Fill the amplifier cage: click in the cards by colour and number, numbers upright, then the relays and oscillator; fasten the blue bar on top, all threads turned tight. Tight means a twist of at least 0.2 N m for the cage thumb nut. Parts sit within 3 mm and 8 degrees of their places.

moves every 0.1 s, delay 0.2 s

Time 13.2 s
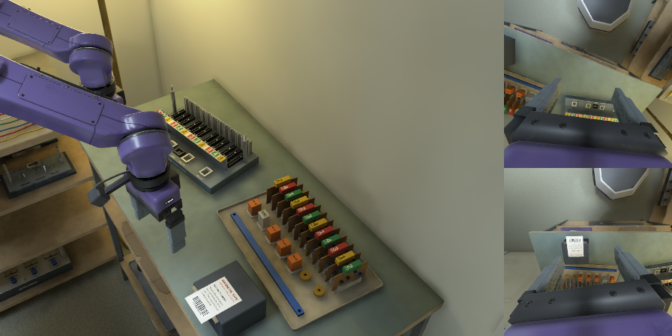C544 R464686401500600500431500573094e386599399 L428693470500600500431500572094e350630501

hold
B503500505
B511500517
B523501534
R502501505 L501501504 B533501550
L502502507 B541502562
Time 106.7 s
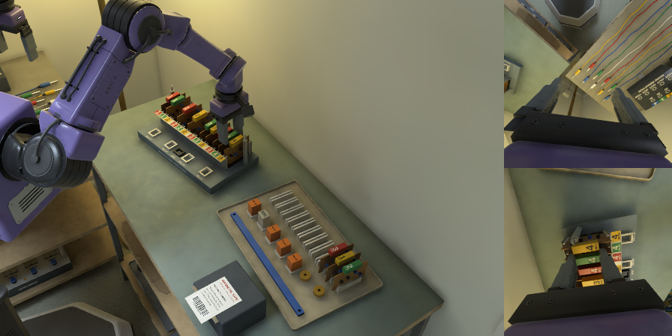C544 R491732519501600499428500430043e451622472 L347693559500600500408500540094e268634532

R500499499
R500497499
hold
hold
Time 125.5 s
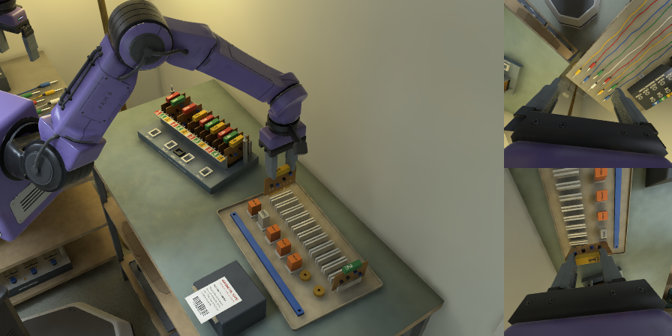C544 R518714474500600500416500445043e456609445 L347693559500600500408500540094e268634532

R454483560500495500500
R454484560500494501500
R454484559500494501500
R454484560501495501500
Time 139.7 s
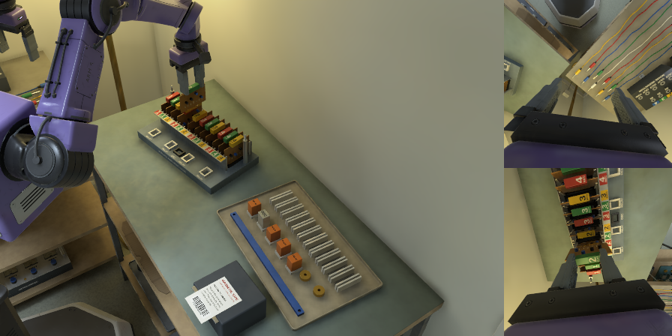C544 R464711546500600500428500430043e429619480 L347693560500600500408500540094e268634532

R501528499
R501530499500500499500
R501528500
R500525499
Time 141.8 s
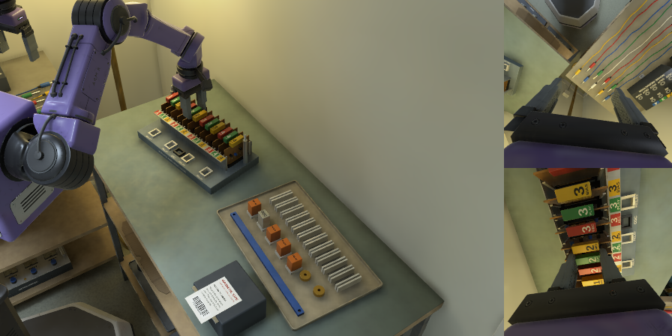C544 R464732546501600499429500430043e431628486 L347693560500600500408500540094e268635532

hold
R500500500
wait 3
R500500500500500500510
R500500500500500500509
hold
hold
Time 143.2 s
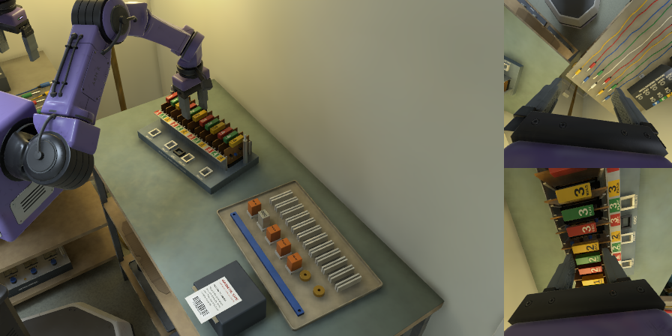C544 R465729546501600500429501430052e431626485 L347693560500600500408500540094e268634532

R527488451500524500500
R532496443500535500497
R534502439500543500500e503485484
R534505439500548500500e502489488
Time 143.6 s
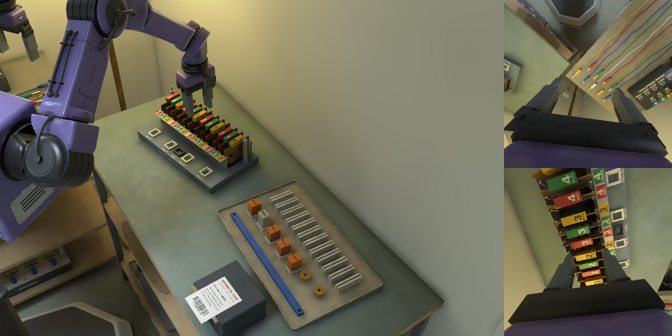C544 R471723535501600500418501442052e432618478 L347693559500600500408500540094e268634532

R533506441499551500500
R532507442500552500495
R531507444500552500500
R531507444500552500497
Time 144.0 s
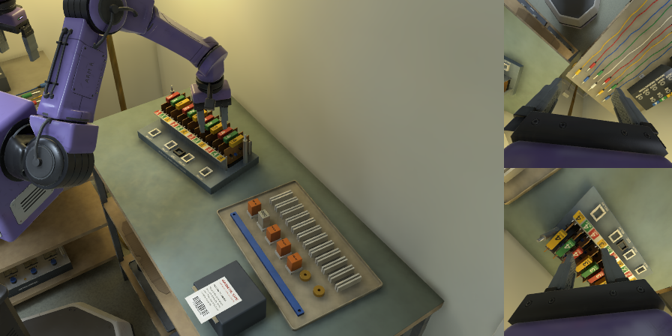C544 R482725516500600500400500491044e433615475 L347693559500600500408500540094e268634532

R532507443500552500500
R532508441500551500497e514503496
R533510439500549500500
R533514440499545500500
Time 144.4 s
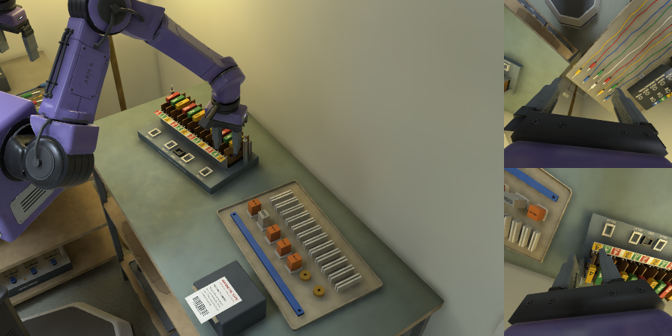C544 R491727501500600500408500540041e436614472 L347693559500600500408500540094e268634532

R532519443499538500500
R528524450499528500500
R520527463500517499500
R512524477
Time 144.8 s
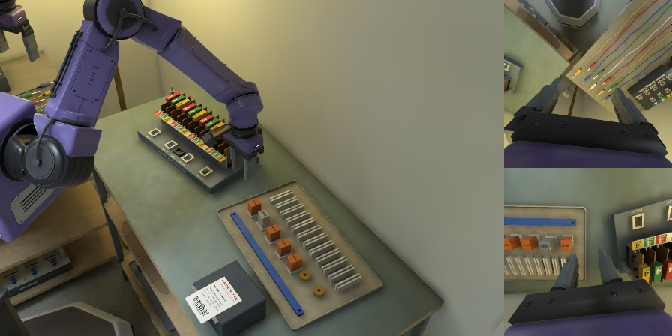C544 R502732480499600500443500582038e446617470 L347693559500600500408500540094e268635532

R506516489
R502508496
hold
hold
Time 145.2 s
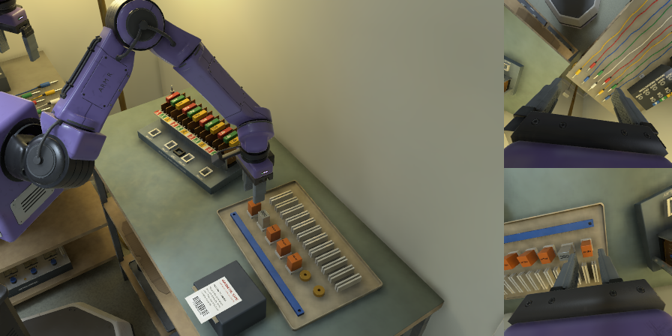C544 R507739472500600500452500588038e452620469 L348693559500600500408500540094e268635532

hold
R500508500
R500516500
R500522500500499501500
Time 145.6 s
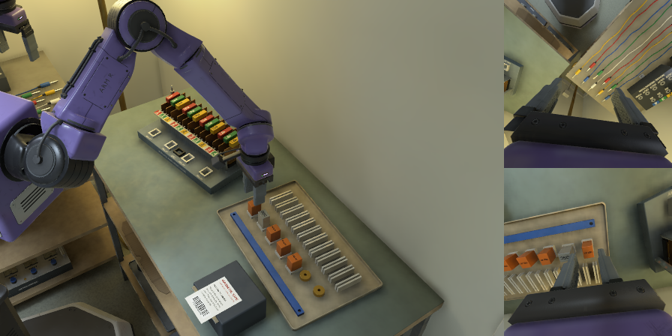C544 R507740472500600500452500588038e452621469 L347693559500600500408500540094e268635532

R501522500
R500521500
R500519500500500500500
hold
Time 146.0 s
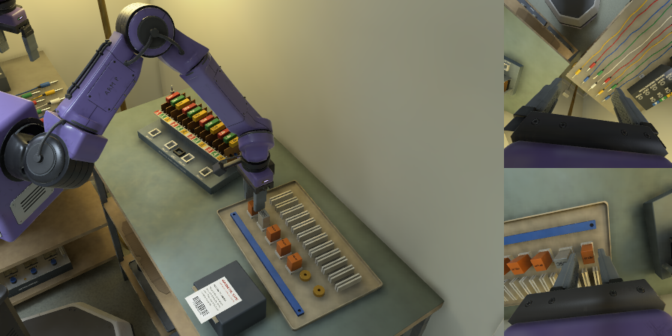C544 R507747472499600500452500587038e457625469 L348693559500600500408500540094e268635532

R500507500
hold
R500501500500500500471
hold
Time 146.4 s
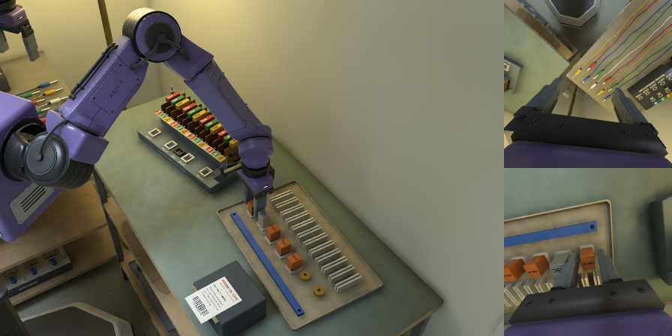C544 R507750472500600500452500587038e458627470 L347693559500600500408500540094e268635532

hold
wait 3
R499490500
R499479501e487489502
R495465505
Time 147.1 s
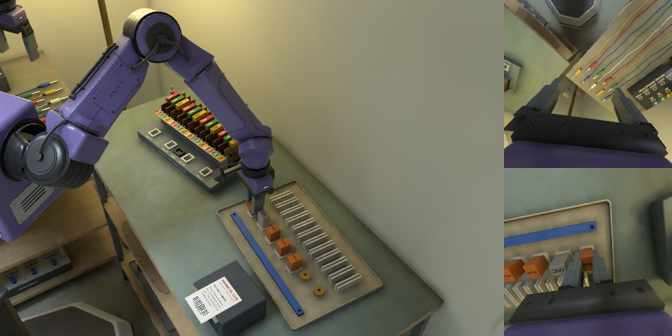C544 R507750472500600500452500587021e458626470 L347693559500600500408500540094e268635532

R489455511
R478453522500499500500
R468456532500498500500
R459466540500497500500
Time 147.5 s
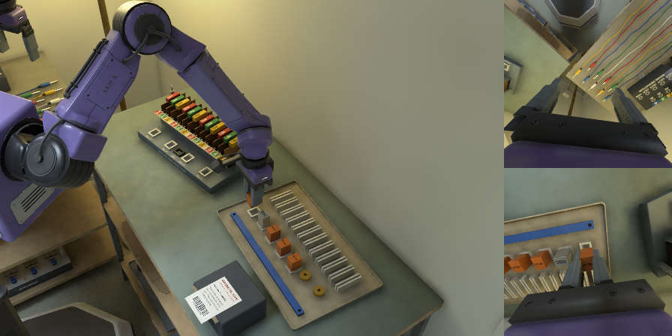C544 R505739474500600500451500587021e449619470 L348693559500600500408500540094e268634532

R453475545500496501500
R451484548500495501500e452493513
R450490550500494501500e454498513
R449495550500493500500e461499509
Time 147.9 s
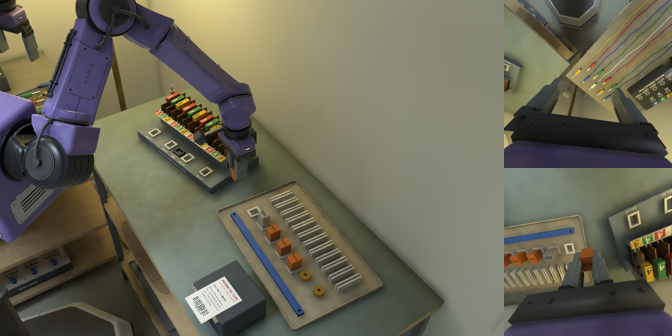C544 R492728487500600500449500586021e433613473 L347693559500600500408500540094e268634532

R448496551500493500500e472496500
R448497550500493500500e483493495
R448496551500493501500e491493493
R449496551500493501500e496495494
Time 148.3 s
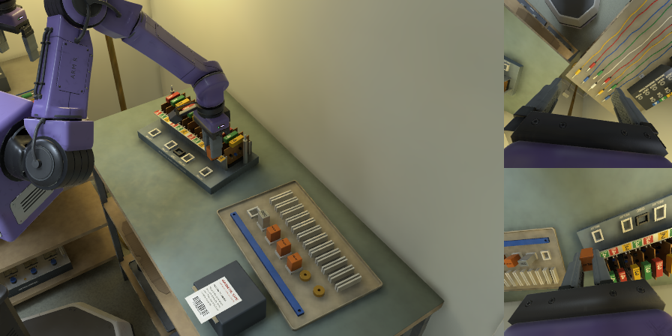C544 R476726502500600499443501582021e422613474 L347693560500600500408500540094e268634532

R449496552501493501500e496498498
R449497552501493501500e498501502
R448498551501493500500e501504505
R448502551501494500500e504509510
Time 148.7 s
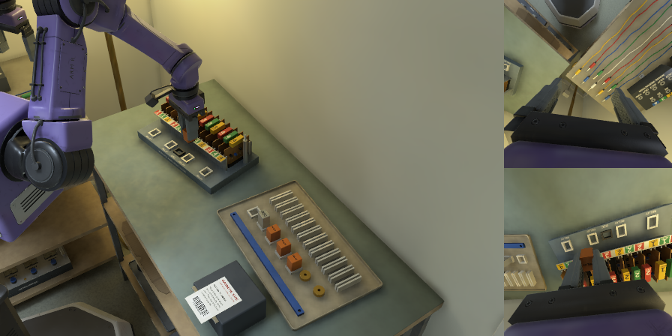C544 R460725518500600499437501577021e420612474 L347693559500600500408500540094e268634532

R450507550501495500500e504514515
R454517546501496501500e504520521
R460526539500497501500e506525524
R471530528e506525522
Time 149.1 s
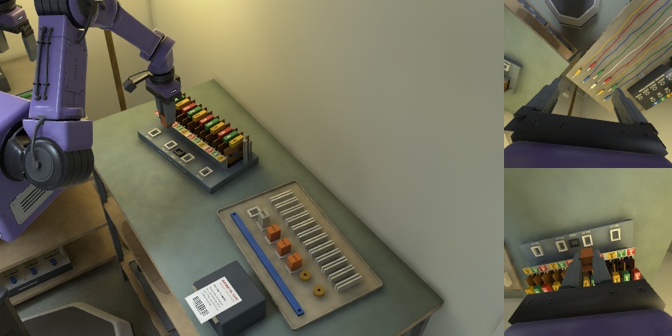C544 R444726534500600499432501573021e421615478 L347693559500600500408500540094e268634532

R483529517
R492521507
R497512502
hold
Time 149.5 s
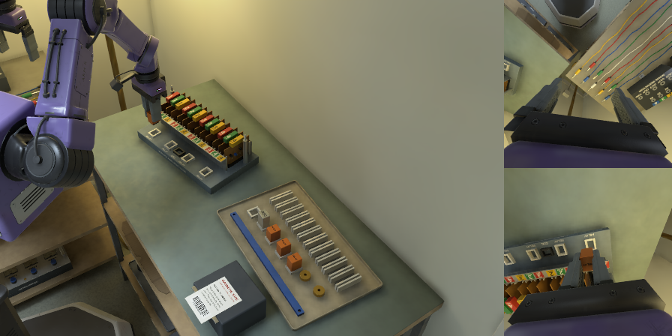C544 R435735543500600499430500572021e422623484 L347693560500600500408500540094e268635532

hold
hold
R501505499
R500511499501499500500
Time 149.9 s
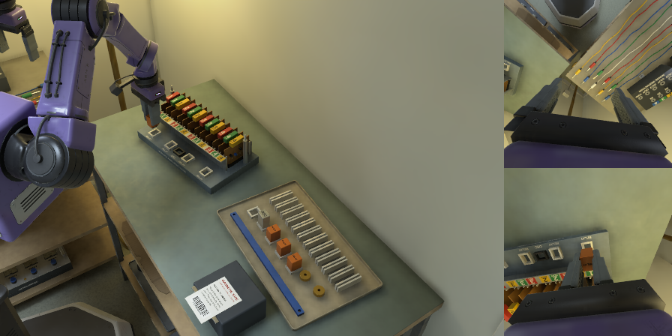C544 R434737544499600499430500572021e422623485 L347693559500600500408500540094e268635532

R500514499
R500514499
R500512499
R500511500
